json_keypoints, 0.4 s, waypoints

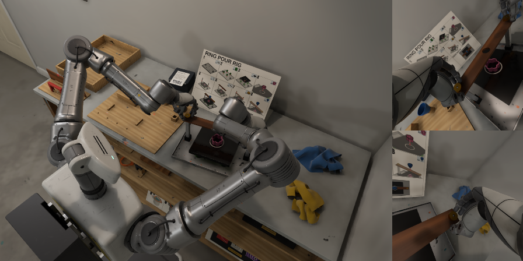R 665 -197 1040, 0 0 -100, 77 -64 0, 34, tips 14 25 134, 25 76 135, 7 75 135, -11 43 71. L 584 92 1041, 0 0 -100, -98 18 0, 30, tips 15 -29 133, 25 -71 134, 6 -79 136, -11 -44 65. Base. Camera -76 -501 2002, 49 41 -77, 63 -77 0
{"right": {"points": [665.6, -196.7, 1159.8, 644.6, -179.2, 1039.9, 686.2, -214.0, 1039.8], "thumb": [14.4, 25.1, 134.0], "index": [25.4, 75.8, 135.3], "middle": [6.5, 75.3, 135.1], "ring": [-11.1, 43.3, 71.1]}, "left": {"points": [583.9, 92.1, 1160.7, 559.5, 96.4, 1040.7, 608.4, 87.7, 1040.7], "thumb": [15.2, -29.1, 132.8], "index": [25.4, -71.3, 133.8], "middle": [6.4, -78.7, 135.6], "ring": [-10.8, -44.3, 65.4]}, "base": [0.0, 0.0, 0.000]}

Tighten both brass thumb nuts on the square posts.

{"right": {"points": [665.5, -195.9, 1160.0, 644.6, -178.4, 1040.1, 686.1, -213.1, 1040.0], "thumb": [14.4, 25.1, 133.9], "index": [25.4, 75.5, 135.3], "middle": [6.5, 75.4, 135.0], "ring": [-11.1, 43.2, 70.8]}, "left": {"points": [582.7, 92.6, 1161.2, 555.5, 90.9, 1041.3, 609.6, 93.7, 1041.2], "thumb": [14.5, -25.5, 133.7], "index": [25.3, -76.6, 135.1], "middle": [6.4, -76.7, 135.4], "ring": [-10.8, -43.2, 71.2]}, "base": [0.0, -0.1, -0.001]}
